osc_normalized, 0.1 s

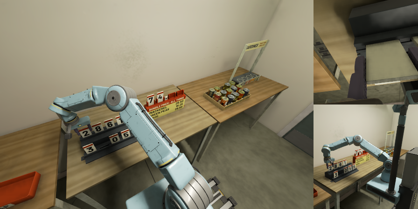R 587 347 939, -5 0 -100, 2 -100 0, 53. Base. Camera 15 146 1520, 67 -35 -66, -46 -89 0

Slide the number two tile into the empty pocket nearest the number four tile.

[0.001, -0.002, -0.006, 0.000, 0.000, 0.000, 0.64, 0.000, 0.000, 0.000]
